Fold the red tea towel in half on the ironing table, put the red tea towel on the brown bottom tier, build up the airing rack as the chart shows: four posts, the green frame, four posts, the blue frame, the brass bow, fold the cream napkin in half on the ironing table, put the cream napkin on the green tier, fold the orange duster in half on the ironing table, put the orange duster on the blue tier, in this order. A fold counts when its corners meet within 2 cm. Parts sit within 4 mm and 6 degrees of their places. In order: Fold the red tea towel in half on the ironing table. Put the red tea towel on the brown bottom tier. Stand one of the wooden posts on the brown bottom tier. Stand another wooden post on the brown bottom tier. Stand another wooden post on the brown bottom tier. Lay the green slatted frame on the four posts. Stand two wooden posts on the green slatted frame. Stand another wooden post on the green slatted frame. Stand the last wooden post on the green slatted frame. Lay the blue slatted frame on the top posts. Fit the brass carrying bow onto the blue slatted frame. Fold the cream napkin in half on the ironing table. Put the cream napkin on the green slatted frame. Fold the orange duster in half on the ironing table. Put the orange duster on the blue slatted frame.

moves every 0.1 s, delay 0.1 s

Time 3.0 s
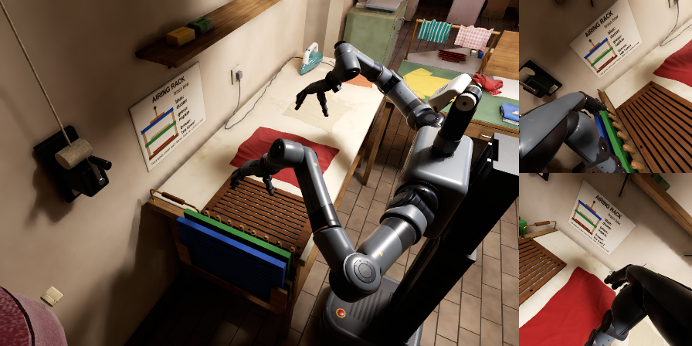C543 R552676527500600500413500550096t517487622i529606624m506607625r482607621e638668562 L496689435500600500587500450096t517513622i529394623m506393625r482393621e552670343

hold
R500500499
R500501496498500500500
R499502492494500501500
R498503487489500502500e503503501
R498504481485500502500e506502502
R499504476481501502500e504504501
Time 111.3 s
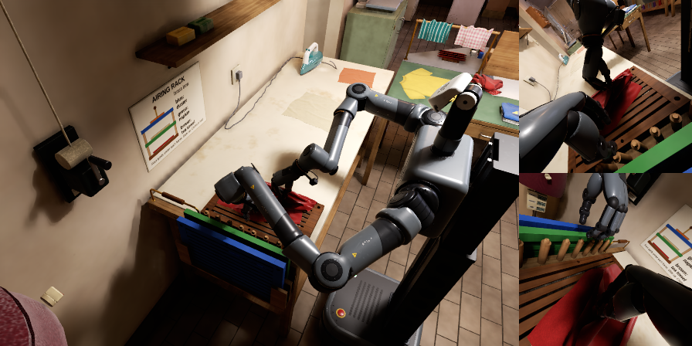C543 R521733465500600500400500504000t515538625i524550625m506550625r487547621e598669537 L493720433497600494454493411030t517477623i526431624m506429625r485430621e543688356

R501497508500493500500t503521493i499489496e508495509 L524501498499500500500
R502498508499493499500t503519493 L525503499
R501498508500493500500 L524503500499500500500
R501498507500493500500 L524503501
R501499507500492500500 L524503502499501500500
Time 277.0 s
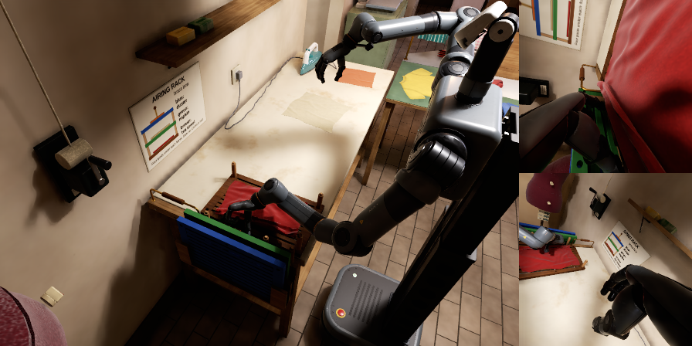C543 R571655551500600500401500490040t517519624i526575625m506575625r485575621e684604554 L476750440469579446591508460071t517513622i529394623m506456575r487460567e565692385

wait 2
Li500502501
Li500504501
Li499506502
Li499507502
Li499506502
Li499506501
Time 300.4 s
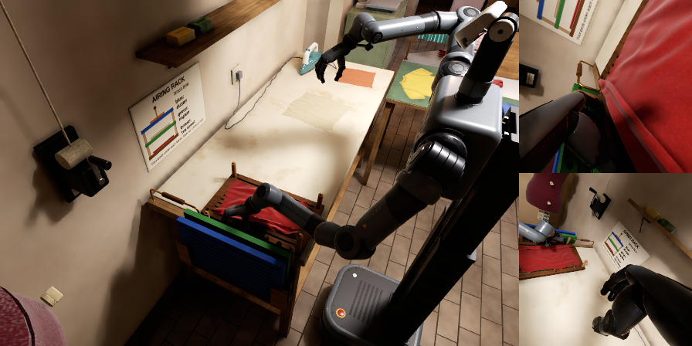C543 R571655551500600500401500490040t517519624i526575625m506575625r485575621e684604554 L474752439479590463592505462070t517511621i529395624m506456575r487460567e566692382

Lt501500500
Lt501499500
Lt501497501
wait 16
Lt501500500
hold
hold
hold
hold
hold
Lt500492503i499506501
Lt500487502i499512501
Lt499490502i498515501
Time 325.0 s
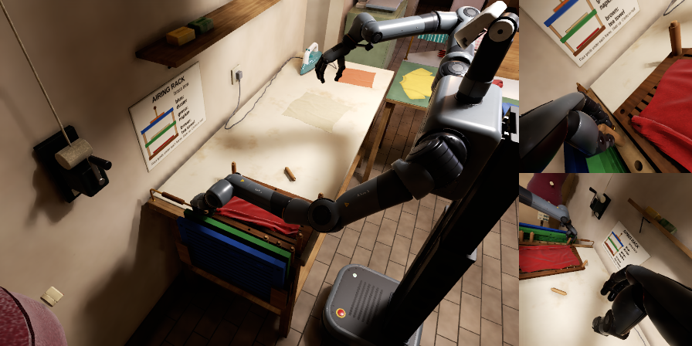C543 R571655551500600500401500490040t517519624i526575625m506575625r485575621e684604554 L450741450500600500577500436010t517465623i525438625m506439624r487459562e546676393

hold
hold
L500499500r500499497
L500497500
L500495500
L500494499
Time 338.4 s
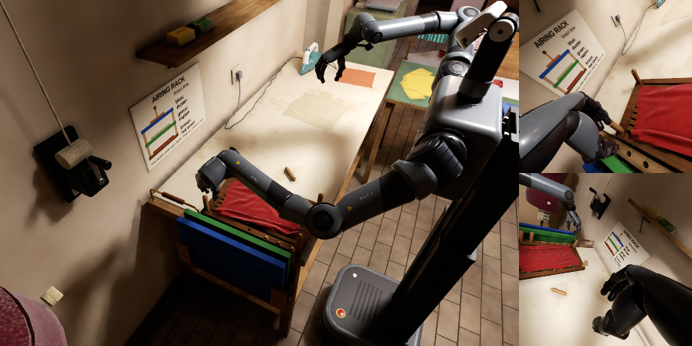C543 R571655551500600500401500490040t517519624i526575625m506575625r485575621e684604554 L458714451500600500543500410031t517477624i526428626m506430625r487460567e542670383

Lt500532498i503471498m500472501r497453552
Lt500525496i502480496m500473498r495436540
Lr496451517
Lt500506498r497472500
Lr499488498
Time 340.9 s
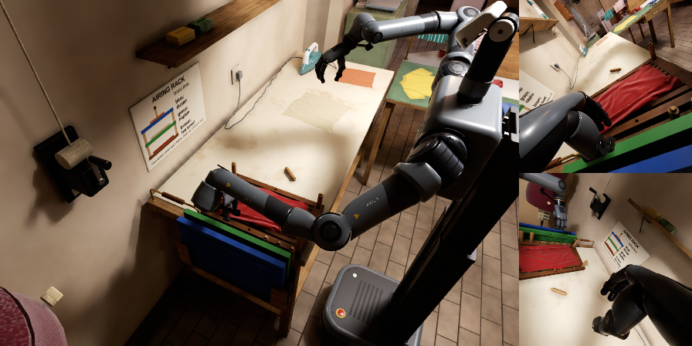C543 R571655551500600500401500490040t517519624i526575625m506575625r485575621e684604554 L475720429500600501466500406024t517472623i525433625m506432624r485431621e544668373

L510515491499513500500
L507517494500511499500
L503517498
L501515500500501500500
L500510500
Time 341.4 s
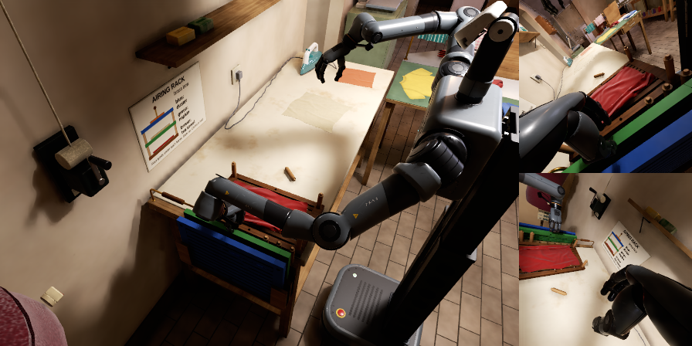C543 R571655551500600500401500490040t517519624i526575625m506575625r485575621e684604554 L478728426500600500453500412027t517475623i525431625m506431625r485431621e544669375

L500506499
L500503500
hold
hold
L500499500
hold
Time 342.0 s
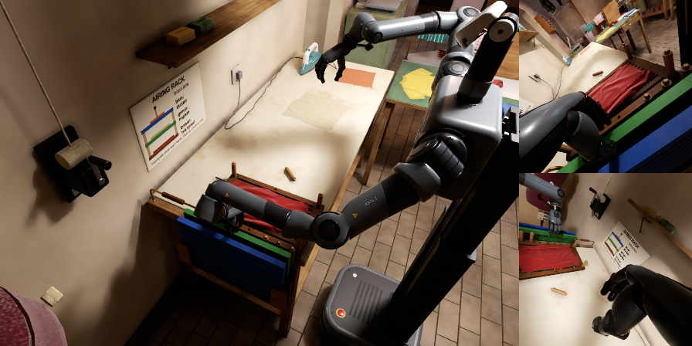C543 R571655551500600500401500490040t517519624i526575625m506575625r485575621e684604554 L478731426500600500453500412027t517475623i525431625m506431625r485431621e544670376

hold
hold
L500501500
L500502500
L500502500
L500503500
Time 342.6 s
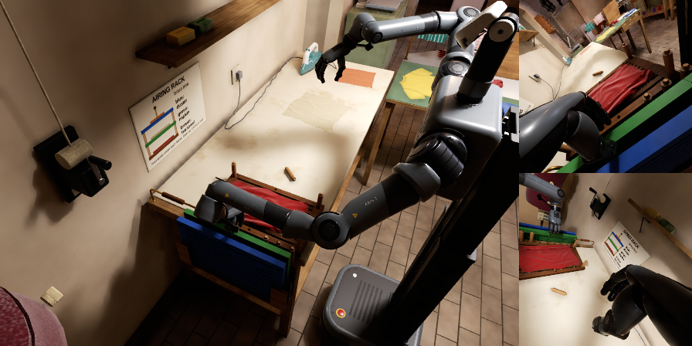C543 R571655551500600500401500490040t517519624i526575625m506575625r485575621e684604554 L478731426500600500453500412027t517475623i525431625m506431625r485431621e544670376

L501503501
L501503501
L500503500
L500502500
L500501500
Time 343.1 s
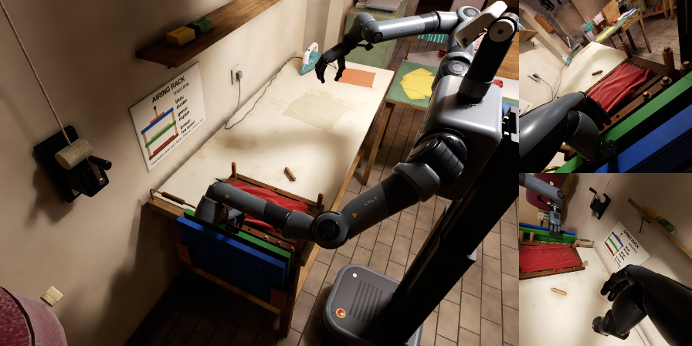C543 R571655551500600500401500490040t517519624i526575625m506575625r485575621e684604554 L478733426500600500453500412027t517475623i525431625m506431625r485431621e544670377

L500501500
hold
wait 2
L500501500
hold
L500502500
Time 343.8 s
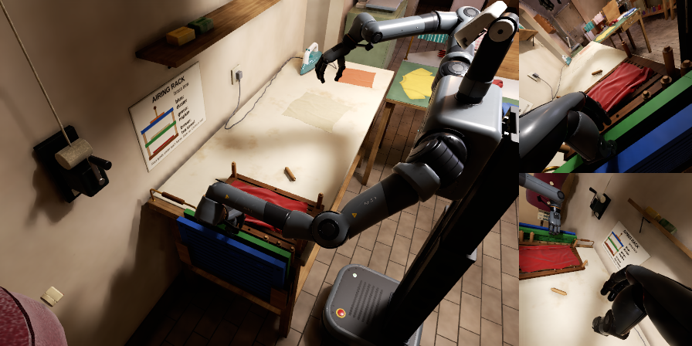C543 R571655551500600500401500490040t517519624i526575625m506575625r485575621e684604554 L478733426500600500453500412027t517475623i525431625m506431625r485431621e544670377

hold
L500501500
L500501500
L501502500
L501502500
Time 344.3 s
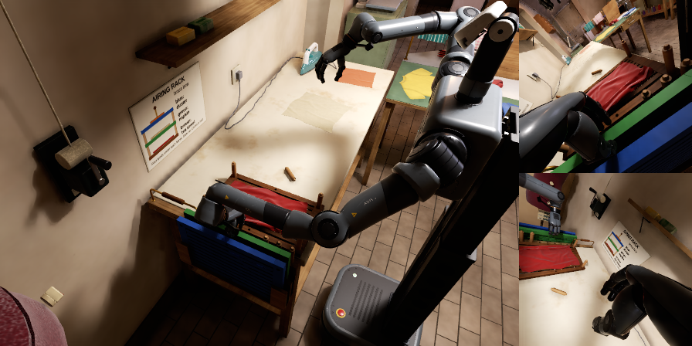C543 R571655551500600500401500490040t517519624i526575625m506575625r485575621e684604554 L478734426500600500453500412027t517475623i525431625m506431625r485431621e544671377

L500502500
hold
L500501500
L500502500
hold
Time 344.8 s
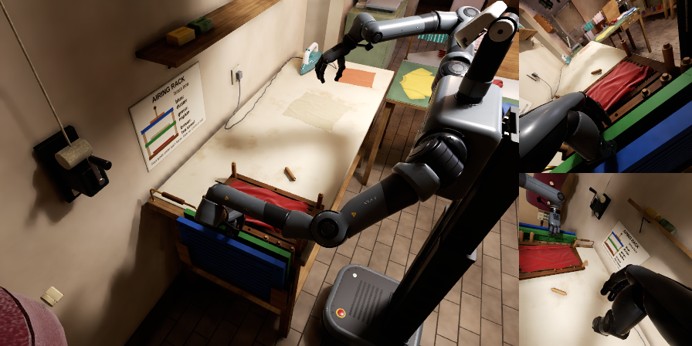C543 R571655551500600500401500490040t517519624i526575625m506575625r485575621e684604554 L478735426500600500453500412027t517475623i525431625m506431625r485431621e544671378

L500501500
L501502499
hold
L500501500
L500501500
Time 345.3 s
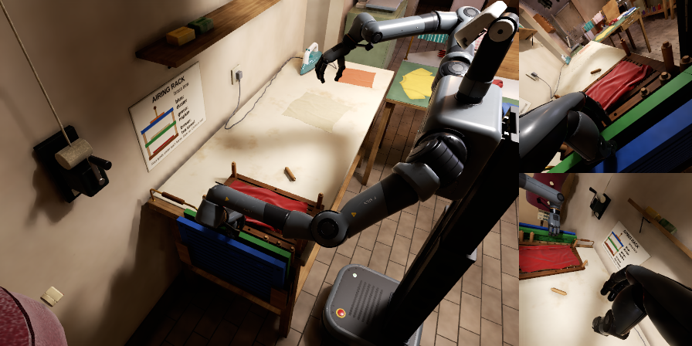C543 R571655551500600500401500490040t517519624i526575625m506575625r485575621e684604554 L478736426500600500453500412027t517475623i525431625m506431625r485431621e544671378

L500502500
L500502500
hold
L500502500
hold
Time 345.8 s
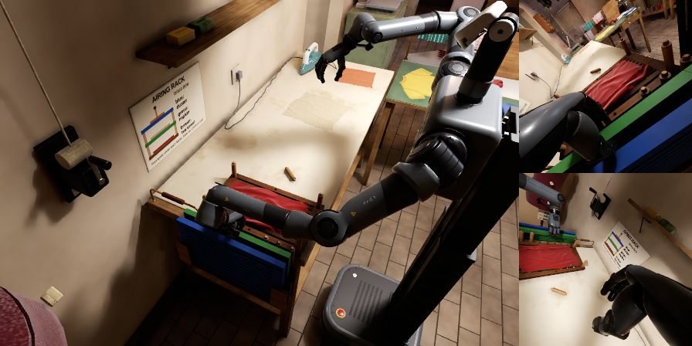C543 R571655551500600500401500490040t517519624i526575625m506575625r485575621e684604554 L478737426500600500453500412027t517475623i525431625m506431625r485431621e544671378

L500502499
L500502499t500500501
L500502499
L500502499
L500502500t499502500
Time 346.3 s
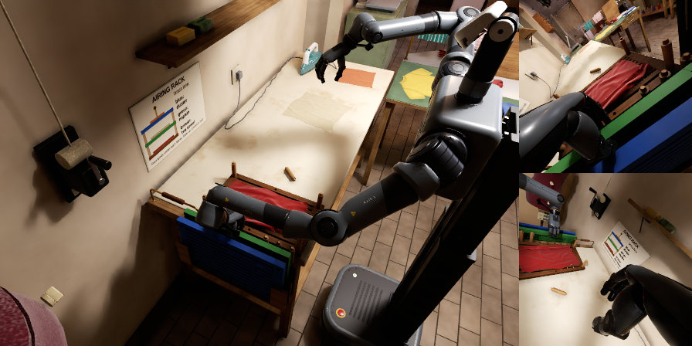C543 R571655551500600500401500490040t517519624i526575625m506575625r485575621e684604554 L478738426500600500453500412026t517474624i525431625m506431625r485431621e544671379

L500503500
hold
L500500500t500503500
hold
L499500499
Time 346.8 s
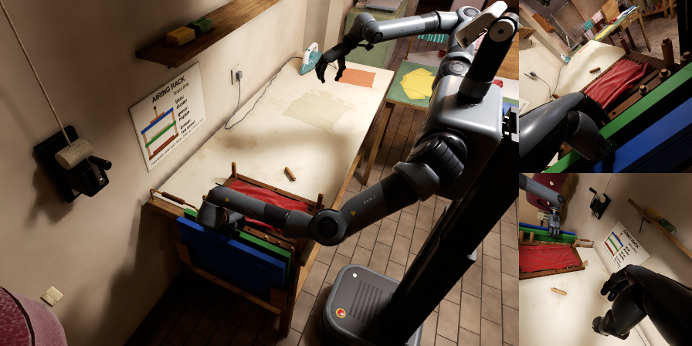C543 R571655551500600500401500490040t517519624i526575625m506575625r485575621e684604554 L478738427500600500453500412027t517474624i525431625m506431625r485431621e544671379

hold
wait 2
Li500502500m500502500r500501500
Lt500501500i499506500m500505500r500505500
L499500498m500506500
Li499506500m500506500r500505500
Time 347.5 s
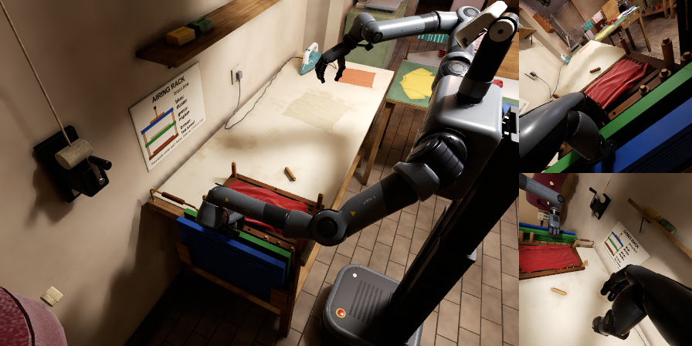C543 R571655551500600500401500490040t517519624i526575625m506575625r485575621e684604554 L478738427500600500453500412021t517473623i525436625m506435625r486435621e544671379

Li499506500m500506500r500505500
Lt500499500i500502499m500501499r501506500
Lt501488497i499507497m500503498r501506500
Lt502477493i499511495m500505497r500504499
Lt503471490i499514495m500507497r500506498
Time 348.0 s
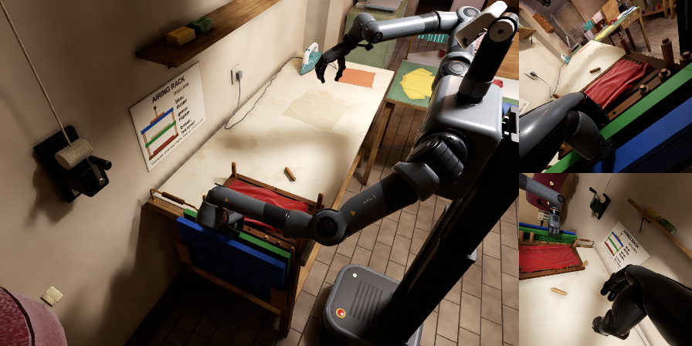C543 R571655551500600500401500490040t517519624i526575625m506575625r485575621e684604554 L478738426500600500453500412018t517473623i525439624m506438624r486439622e544671379

Li499514495
L500500499i499515494m500508497
hold
hold
Li499515495
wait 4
L499500499
L499498499
L500496499
L500494499t505473490m500507497r500507497
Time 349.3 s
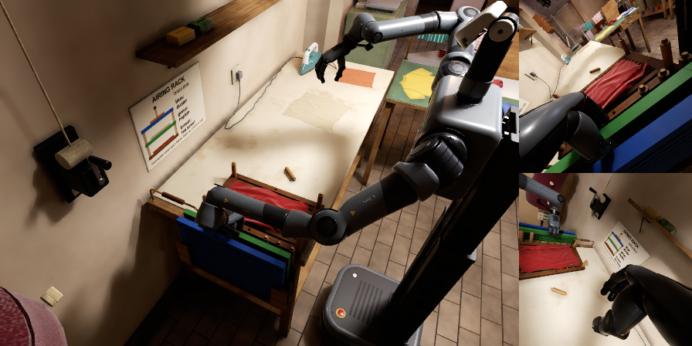C543 R571655551500600500401500490040t517519624i526575625m506575625r485575621e684604554 L478738426500600500452500412016t516472623i525439625m506439624r486439622e544671379

L499493499
L499492500
L499491500
L499491500
L500492499
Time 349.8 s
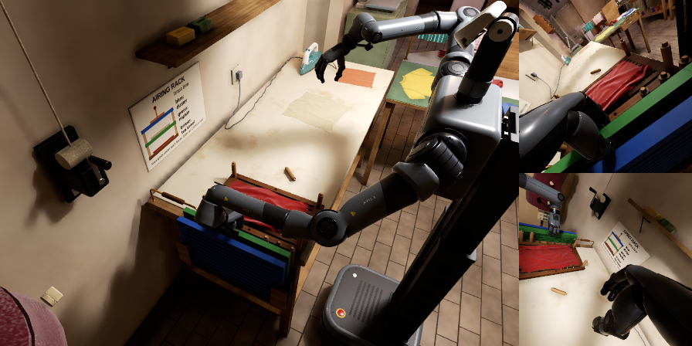C543 R571655551500600500401500490040t517519624i526575625m506575625r485575621e684604554 L478736426500600500452500412016t517471623i525439625m506439624r486439621e544671378

L500492499
L499492500
L499492500
L499492500
hold
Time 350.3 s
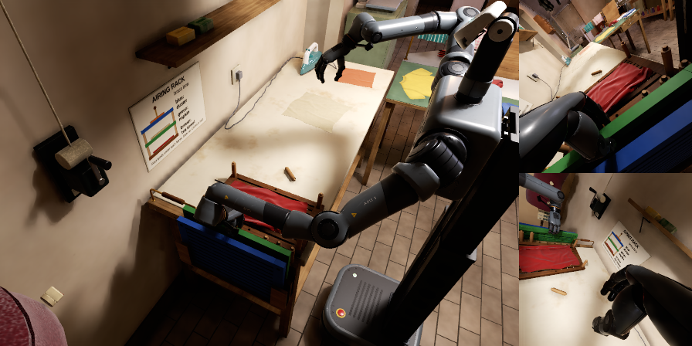C543 R571655551500600500401500490040t517519624i526575625m506575625r485575621e684604554 L478733426500600500452500412016t517471623i525439625m506439624r486439621e544670377

hold
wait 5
L500493500
L500488500500500500500
L500485500
L500480500
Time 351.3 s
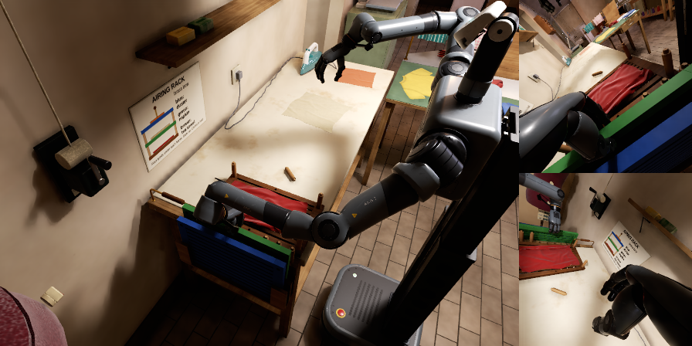C543 R570655551500600500401500490040t517519624i526575625m506575625r485575621e684604554 L478731426500600500452500412016t517472623i525439625m506439624r486439621e544670376

L500479500500500500500
L501480501
L501482500499500500500t505472490m500506498r500505498
L500483500
L500482501
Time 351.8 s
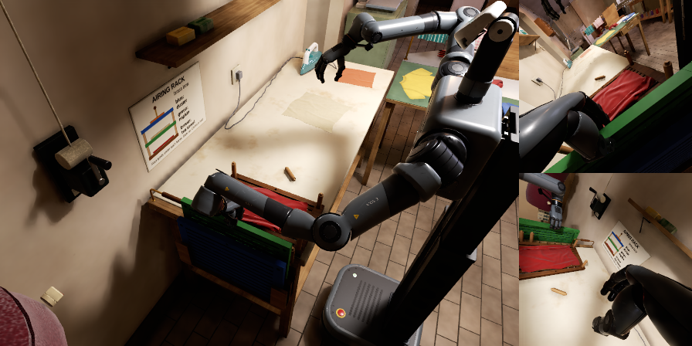C543 R570655551500600500401500490040t517519624i526575625m506575625r485575621e684604554 L478721426500600500451500413016t517471623i525439625m506439624r486440621e544667373

L501482500
L501482500
L501483500
L500482500
L500482500
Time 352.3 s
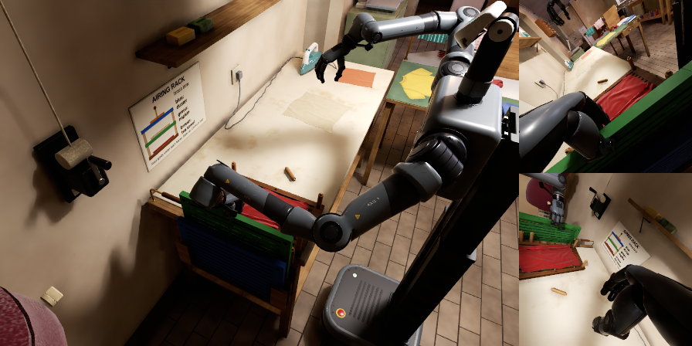C543 R571655551500600500401500490040t517519624i526575625m506575625r485575621e684604554 L478712426500600500451500413016t517471623i525439625m506439625r486439621e543665371

L500482500
L500483500
L501484500
L501486500
L501489500
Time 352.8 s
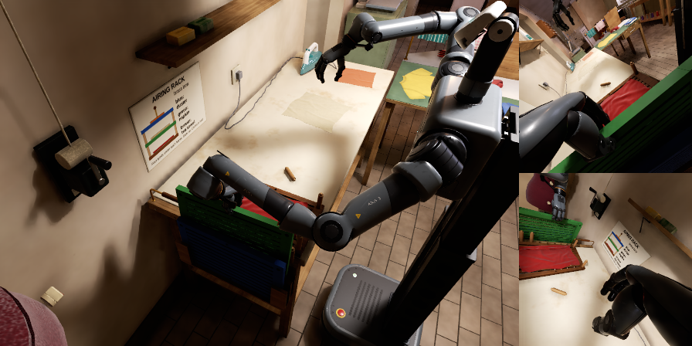C543 R570655551500600500401500490040t517519624i526575625m506575625r485575621e684604554 L478703426500600500451500413016t518471623i525439625m506439625r486440621e542663370

L500492500
L500495500
hold
hold
hold
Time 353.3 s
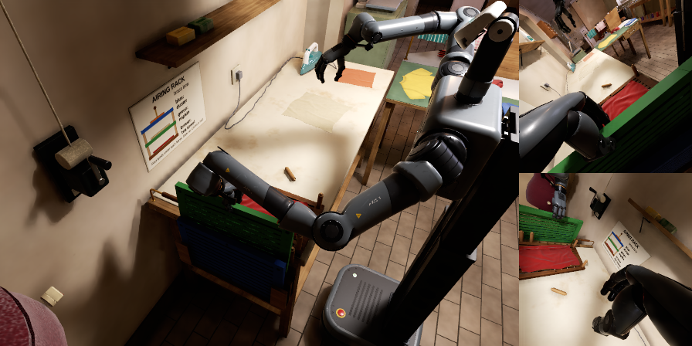C543 R570655551500600500401500490040t517519624i526575625m506575625r485575621e684604554 L478701426500600500451500413016t518471623i525439625m506439625r486440621e542662370

L500493500
L500488500
L501482500
L501478500
L501477501
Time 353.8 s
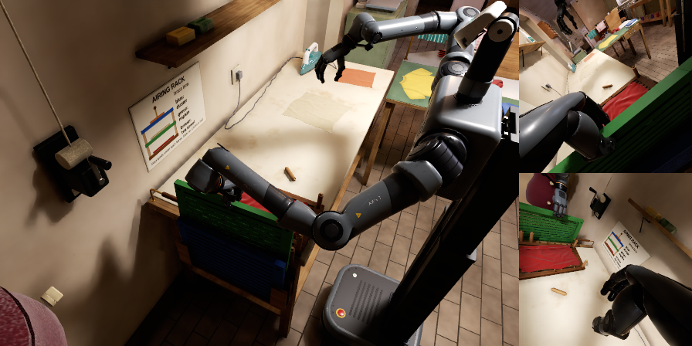C543 R570655551500600500401500490040t517519624i526575625m506575625r485575621e684604554 L478697426500600500451500413016t518471623i525439625m506439625r486440621e542661370

L501477501
L500477500
L500477499e496488497
L501477499e496484494
L501476500e496484495
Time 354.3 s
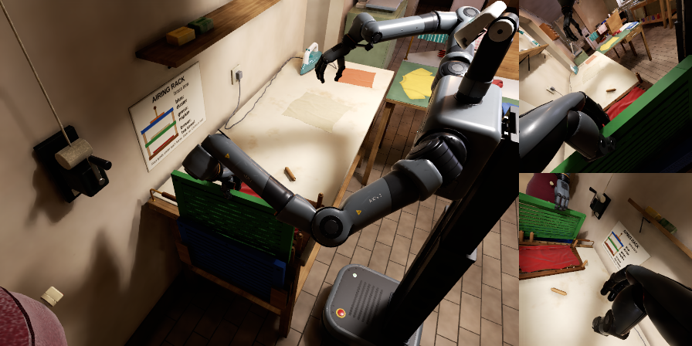C543 R570655551500600500401500490040t517519624i526575625m506575625r485575621e684604554 L478684426500600500451500413016t518471623i525438625m506439625r486441621e539655369

L500477500e497486497
L500477500e497489499
L501477500e497487498
L500477500e498483496
L500477500t502474490i499517493r500503499e498483497
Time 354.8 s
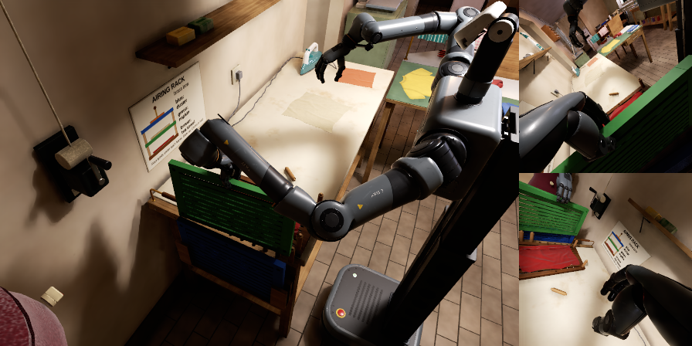C543 R571655551500600500401500490040t517519624i526575625m506575625r485575621e684605554 L478673426500600500451500413016t518471623i525438625m506439625r486441621e538649368

L500477500e498484498
L501479500e498485498
L501482500e498487499
L500486500
L500490500
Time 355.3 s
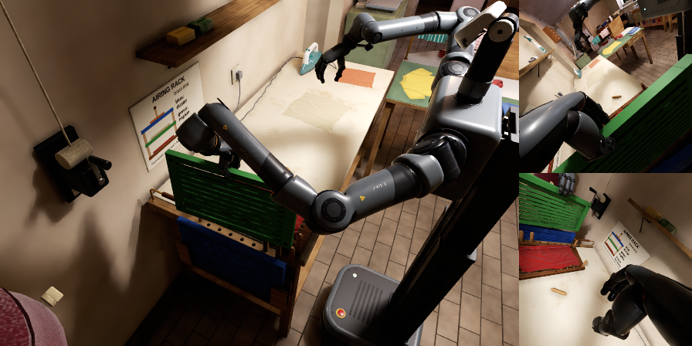C543 R571655551500600500401500490040t517519624i526575625m506575625r485575621e684604554 L478662426500600499451500413015t518470623i525438625m506439625r486441621e536641367

L501495500
L501497500
hold
hold
hold
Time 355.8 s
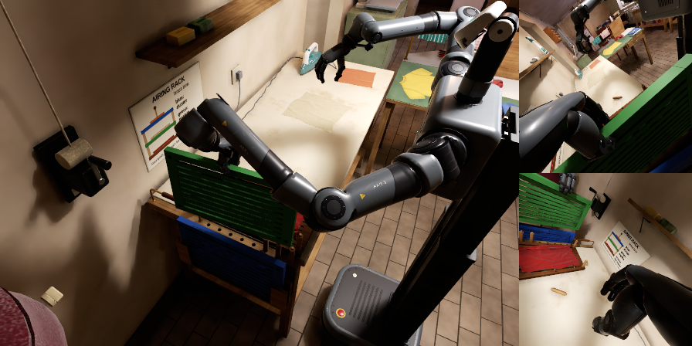C543 R570655551500600500401500490040t517519624i526575625m506575625r485575621e684604554 L478660426500600500451500413015t518470623i525438625m506439625r486441621e536639367

hold
hold
L502498500
hold
L501498500
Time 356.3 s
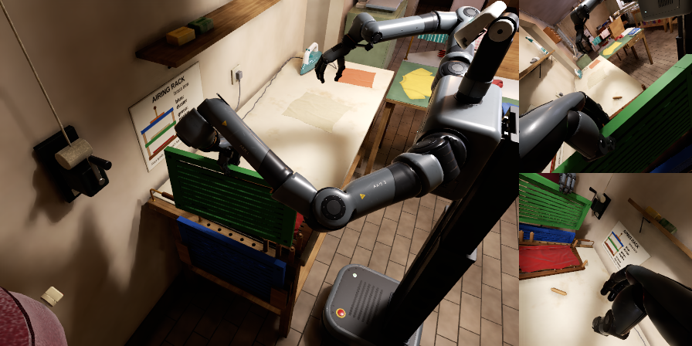C543 R570655551500600500401500490040t517519624i526575625m506575625r485575621e684604554 L478660426500600499451500413015t518470623i525438625m506439625r486441621e536639367

hold
hold
hold
Lt501474490
hold
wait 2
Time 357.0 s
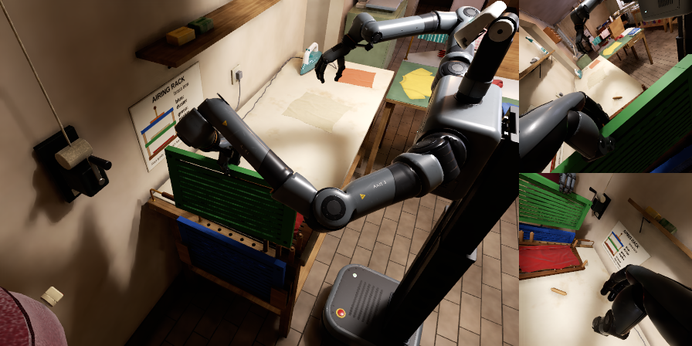C543 R571655551500600500401500490040t517519624i526575625m506575625r485575621e684604554 L478659426500600500451500413015t517470623i525438625m506439625r486440621e536639367

Re500503502
hold
hold
Re501500501
Re501502501
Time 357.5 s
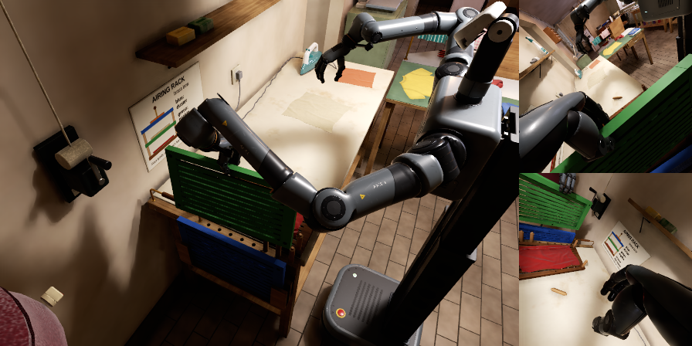C543 R570655551500600500401500490040t517519624i526575625m506575625r485575621e684605554 L478659426500600500451500413015t517470623i525438625m506439625r486440621e536640367

Re501503501
Re501507503
Re501509503
Re501510503
Re501511503
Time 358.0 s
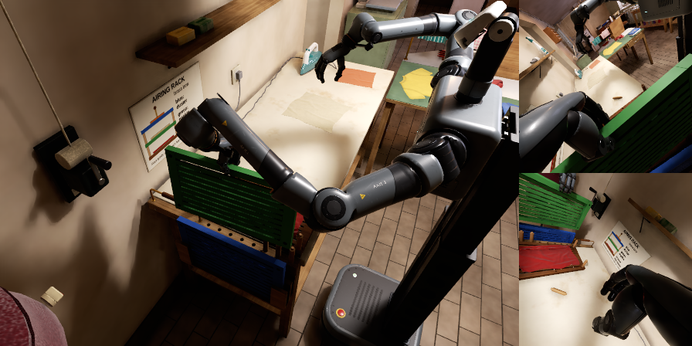C543 R570655551500600500401500490040t517519624i526575625m506575625r485575621e684608555 L478659426500600500451500413015t517470623i525438625m506439625r486440621e536639367

Re500513504
Re499519506
Re499526507
Re497534508
R501500501e494541508
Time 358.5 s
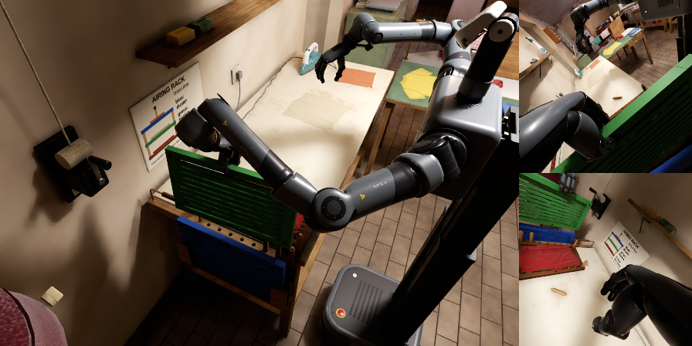C543 R570655551500600500401500490040t517519624i526575625m506575625r485575621e683621558 L478660426500600500451500413015t517470623i525438625m506439625r486440621e536640367

Re490545507 Le500501501
R501500500499500500500e490543504
R500502500497502501500e494528501 L501497501
R501506501494503502500 L502496501500499501500e500499498
R501507502491504503500 L503493502500498500500e501497497
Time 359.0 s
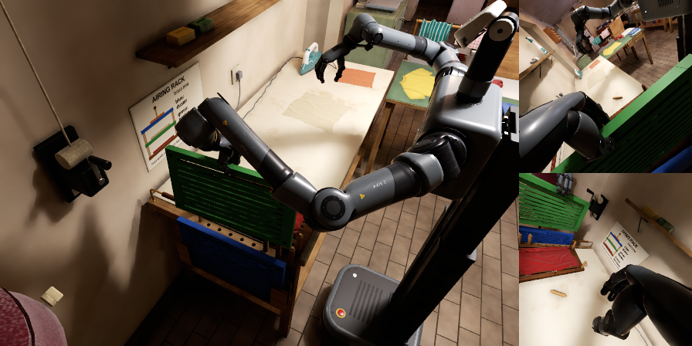C543 R570656551499600497400498492040t517519624i526575625m506575625r485575621e680637560 L478659426500600500451500413015t516470623i525438625m506439625r486440621e536640367

R501507502489506504500 L504490504500498500500t504474490
R501510502488506505500 L504491505500498500500
R500510503489506505500 L504490506500498500500
R500511503489506504500 L504491506500498500500
R500511503488506504500 L504491506500498500500
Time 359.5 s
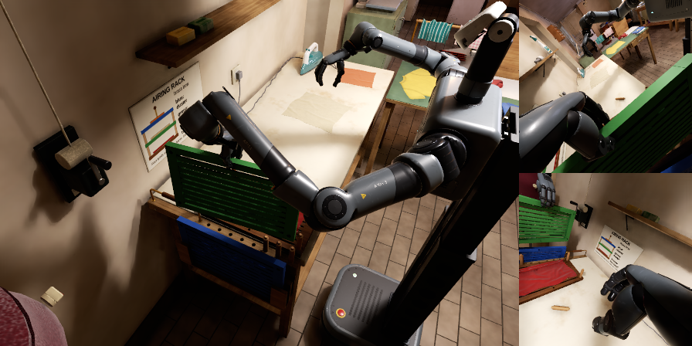C543 R570661552489597477401489504040t517519624i526575625m506575625r485575621e684646557 L480655429500600500455500411015t517470623i525438625m506439625r486440621e536639367

R500510502488506505500 L504491506500498501500
R501510502488505505500 L505490506500498501500
R501510502488505504500 L506490506500498500500
R500510502489506504500 L506490507500498500500
R500510502489506505500 L505491508500498500500
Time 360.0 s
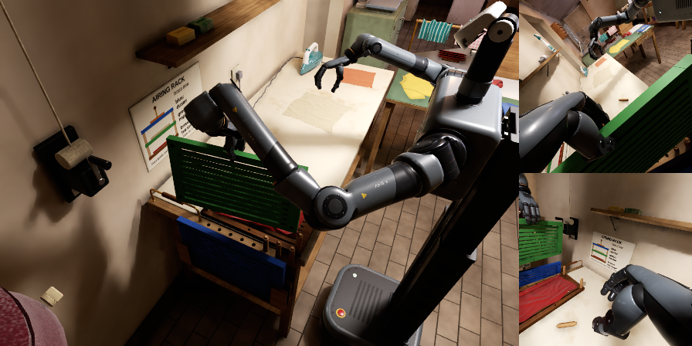C543 R569667552477588457403483517040t517519624i526575625m506575625r485575621e688657553 L482651432500600500458500409015t517470623i525438625m506439625r486440621e536638366

R500511502488506505500 L505490508500497500500
R500511502488506504500 L506490509500495500500
R500511502488505504500 L506489509500494500500
R500512501488505504500 L507489509500493500500
R499513500488506504500 L507488510500492500500
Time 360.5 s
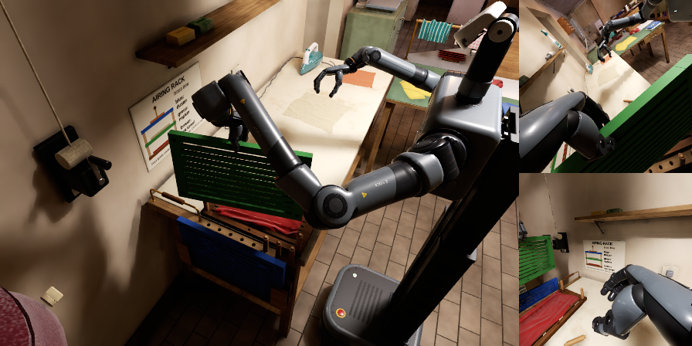C543 R568672553464574442407480532040t517519624i526575625m506575625r485575621e691666547 L485646437500600500466500406015t517470623i525438625m506439625r486440621e536637366

R499513500488506505500 L508488511500492500500
R499513500488506505500 L508488512500492500500
R498514499488505504500 L509488512500492500500
R498514498489505504500 L509487513500492500500
R498513498489506505500 L509487513500491500500
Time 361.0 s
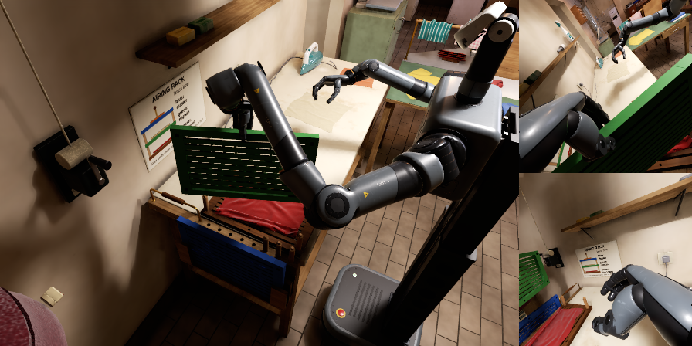C543 R567679552452555432413481546040t517519624i526575625m506575625r485575621e692675539 L489640443500600499481500402015t517470623i525438625m506439625r486440621e536635366

R498514498488506505500 L509487514500491500500
R497514497488505504500 L510487514500492501500
R497513497488505504500 L510487515500493501500
R497512497488506504500 L510487515500492500500
R497512496488506504500 L510488515500492500500
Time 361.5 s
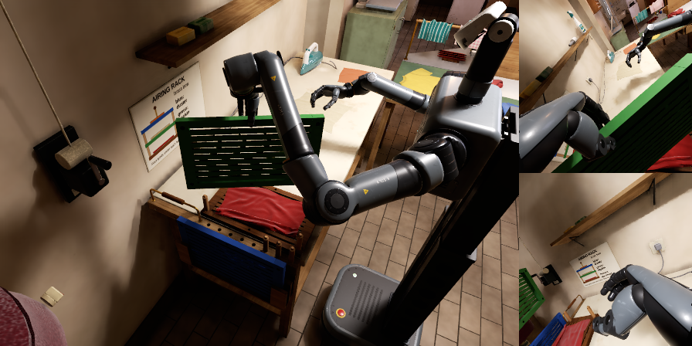C543 R565686551441535427420486559040t517519624i526575625m506575625r485575621e692683531 L494634451500600499497499400015t517470623i525438625m506439625r486440621e535633366

R497511496488505505500 L511488515500492500500
R497510496489505504500 L509489513500493500500
R499506497494503502500 L506492508501496500500
hold
hold
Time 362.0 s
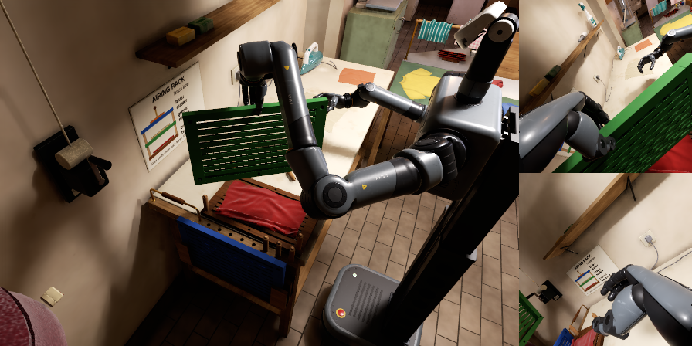C543 R563690549433518428426492567040t517519624i526575625m506575625r485575621e691689523 L499629457500600500509500400015t517470623i525438625m506439625r486440621e534631369

R500500500500500500500
L500499500
R500500500499500500500t500497500i500502500m500503500r500502500 L501498501499499500500
R500500499496499501500t500495500i500505500m500505500r500505500 L504496505499497500500e500495500
R499500497493499502500 L507494510500495500500
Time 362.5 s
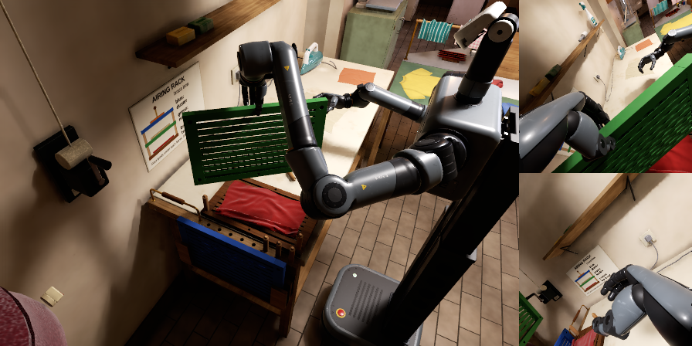C543 R563690549433517428426492567042t517518624i526576625m506576625r485576621e691689523 L499629457501600499510499400015t517470623i525438625m506439625r486440621e534631369

R498501496490499503500 L509491514500493501500
R497502495488498504500 L511490517500491501500
R496503495487498504500 L512490518500491500500
R496502495487499504500 L511490518500491500500
R496502495487498504500 L511490518500491500500
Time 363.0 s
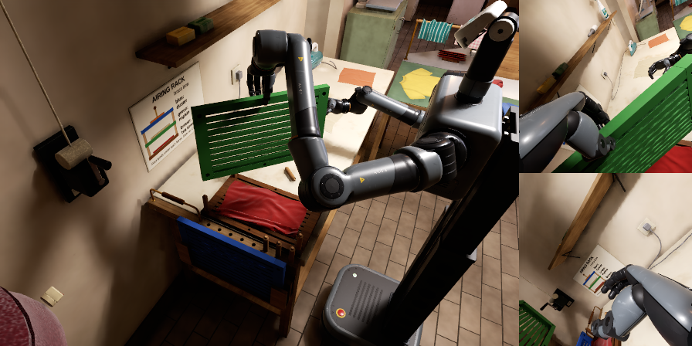C543 R561691546435497424424501565049t517514624i527580625m506580625r484580621e687693519 L504625466500600500524499403015t517470623i525438625m506439625r486440621e533628372

R496502494486498504500 L512490518500490500500
R496502493486498504500 L512491518500490500500
R496502494487498504500 L512491518500491500500
R496502494487498504500 L512491519500491500500
R495502493487499504500 L512492519500491500500
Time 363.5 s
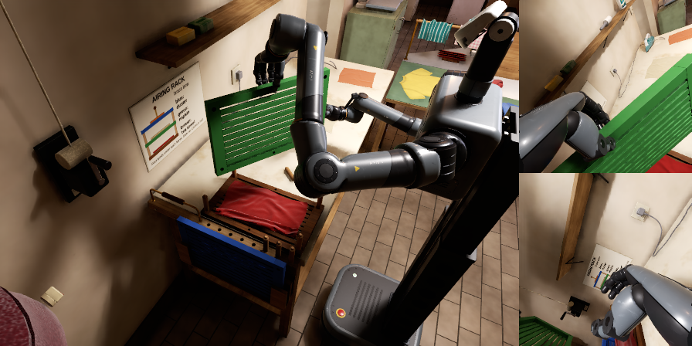C543 R558691543439470427421512560049t517514624i527580625m506580625r484580621e680698512 L511620477501600500543499410015t517470623i525438625m506439625r486440621e531624381

R495502493487499504500e493505492 L512492518500491501500
R496502493487498504500e493505492 L512492518500491501500
R496501493487498504500 L512492518500490500500
R495501493487498504500 L512493519500490500500
R495502493486498504500 L511493519500491500500
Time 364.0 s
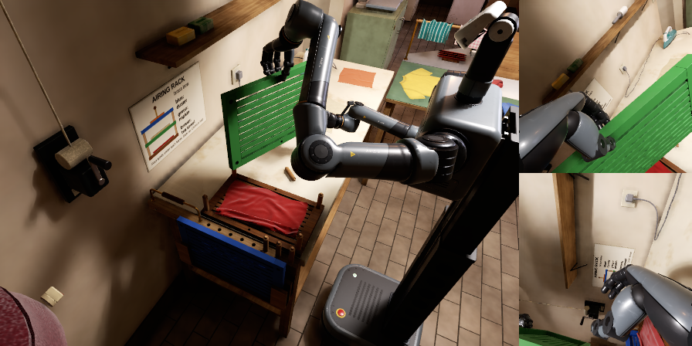C543 R555691539445448435418520554049t517514624i527580625m506580625r484580621e675701506 L517617487500600500559499419015t517470623i525438625m506439625r486440621e530619392

R495501492486498504500 L511493518500491500500
R495501492487498504500 L512494518500491500500
R495501492487498504500e495502494 L513495518500491500500
R495501492487499504500e498501498 L512494518500490501500
R496501492487499503500 L512495519500490501500
